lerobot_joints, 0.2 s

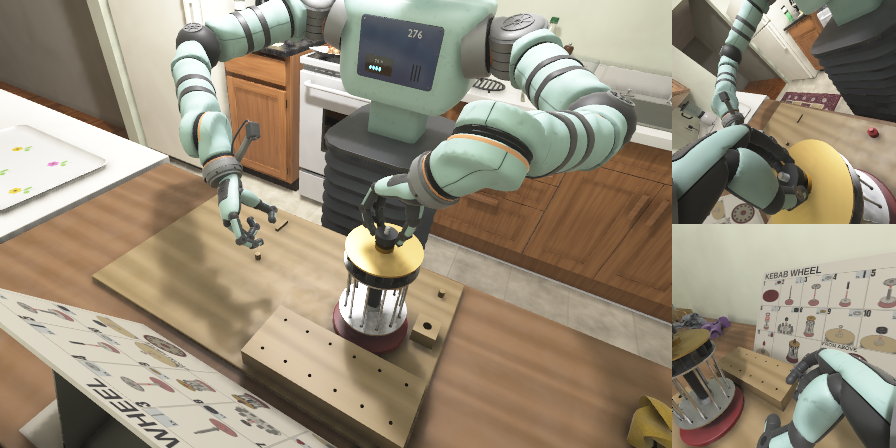R joints 71 43 -77 80 -80 27 -147, 555 -3 150, -26 74 -62, 96 24 -11, 26, tips 13 13 91, 14 66 92, 5 37 62. L joints 72 48 -51 66 149 -110 -40, 526 184 221, 0 0 -100, 30 96 -1, 24, tips 13 -20 104, 18 -56 105, 3 -58 105. Torso joints 341. Base. Camera 914 287 541, -71 -34 -62, -48 87 7
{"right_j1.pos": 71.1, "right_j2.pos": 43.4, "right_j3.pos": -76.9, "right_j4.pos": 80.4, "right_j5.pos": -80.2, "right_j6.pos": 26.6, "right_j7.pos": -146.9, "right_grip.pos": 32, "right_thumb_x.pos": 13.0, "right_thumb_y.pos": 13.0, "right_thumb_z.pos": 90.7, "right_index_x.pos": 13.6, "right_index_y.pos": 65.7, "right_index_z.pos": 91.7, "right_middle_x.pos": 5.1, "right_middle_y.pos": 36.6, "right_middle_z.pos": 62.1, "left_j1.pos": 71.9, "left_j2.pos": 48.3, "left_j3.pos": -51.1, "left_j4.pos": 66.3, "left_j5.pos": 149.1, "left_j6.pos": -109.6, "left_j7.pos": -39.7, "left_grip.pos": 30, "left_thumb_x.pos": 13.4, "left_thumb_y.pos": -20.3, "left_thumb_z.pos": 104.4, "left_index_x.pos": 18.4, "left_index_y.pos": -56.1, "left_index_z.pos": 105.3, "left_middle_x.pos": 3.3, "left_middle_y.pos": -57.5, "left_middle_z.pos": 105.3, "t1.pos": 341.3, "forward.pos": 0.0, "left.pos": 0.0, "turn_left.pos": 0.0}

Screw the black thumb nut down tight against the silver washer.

{"right_j1.pos": 71.1, "right_j2.pos": 43.4, "right_j3.pos": -76.9, "right_j4.pos": 80.4, "right_j5.pos": -80.2, "right_j6.pos": 26.7, "right_j7.pos": -147.0, "right_grip.pos": 31, "right_thumb_x.pos": 13.2, "right_thumb_y.pos": 12.5, "right_thumb_z.pos": 90.7, "right_index_x.pos": 13.6, "right_index_y.pos": 65.6, "right_index_z.pos": 91.7, "right_middle_x.pos": 5.1, "right_middle_y.pos": 36.7, "right_middle_z.pos": 61.6, "left_j1.pos": 72.7, "left_j2.pos": 47.3, "left_j3.pos": -51.5, "left_j4.pos": 64.3, "left_j5.pos": 151.0, "left_j6.pos": -112.7, "left_j7.pos": -41.3, "left_grip.pos": 31, "left_thumb_x.pos": 13.4, "left_thumb_y.pos": -19.5, "left_thumb_z.pos": 104.3, "left_index_x.pos": 18.4, "left_index_y.pos": -57.1, "left_index_z.pos": 105.3, "left_middle_x.pos": 3.3, "left_middle_y.pos": -58.5, "left_middle_z.pos": 105.3, "t1.pos": 341.4, "forward.pos": 0.0, "left.pos": -0.1, "turn_left.pos": 0.0}
